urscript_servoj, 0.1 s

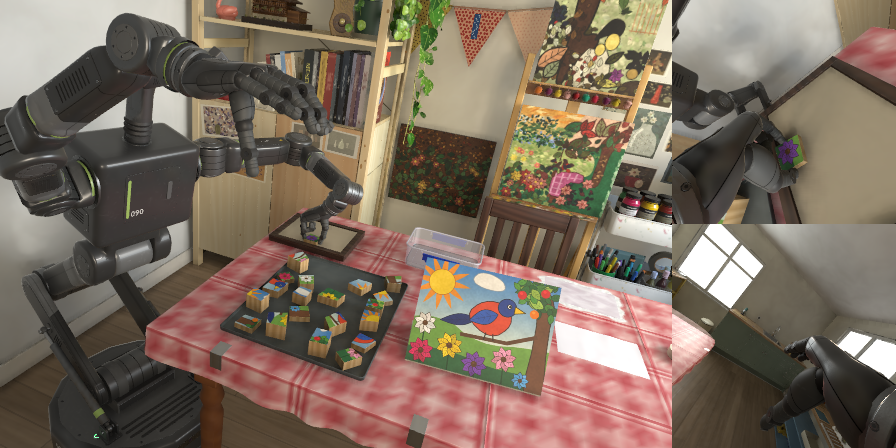R joints 139 26 -91 41 -90 49 -172, 749 -244 551, 63 8 -77, 76 15 63, 96, tips 15 -12 123, 21 106 124, 4 106 125, -13 107 122, -28 104 102. L joints 99 81 -96 103 109 -113 -141, 318 443 34, -1 2 -100, 97 23 0, 25, tips 14 -19 124, 15 -73 125, 6 -45 63, -10 -43 56, -22 -42 51. Torso joints 159. Base. Camera 1099 -662 702, -49 77 -41, 81 58 12
servoj([2.4201, 0.4567, -1.5904, 0.7173, -1.5721, 0.8598, -3.0055]) # right
rq_move(0) # right
set_thumb([0.015, -0.012, 0.123]) # right
set_index([0.021, 0.106, 0.124]) # right
set_middle([0.004, 0.106, 0.125]) # right
set_ring([-0.013, 0.107, 0.122]) # right
set_little([-0.028, 0.104, 0.102]) # right
servoj([1.7318, 1.4096, -1.6775, 1.7965, 1.9067, -1.9658, -2.4673]) # left
rq_move(188) # left
set_thumb([0.014, -0.019, 0.124]) # left
set_index([0.015, -0.073, 0.125]) # left
set_middle([0.006, -0.045, 0.063]) # left
set_ring([-0.010, -0.043, 0.056]) # left
set_little([-0.022, -0.042, 0.051]) # left
set_torso([0.159])
set_base([0.000, 0.000, 0.0000])

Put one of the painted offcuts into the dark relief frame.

servoj([2.4201, 0.4559, -1.5904, 0.7164, -1.5720, 0.8600, -3.0061]) # right
servoj([1.7292, 1.4079, -1.6785, 1.7950, 1.9051, -1.9627, -2.4685]) # left
rq_move(191) # left
set_thumb([0.015, -0.018, 0.124]) # left
set_index([0.014, -0.074, 0.125]) # left
set_ring([-0.011, -0.042, 0.056]) # left
set_little([-0.021, -0.041, 0.051]) # left
set_base([0.000, 0.000, -0.0003])
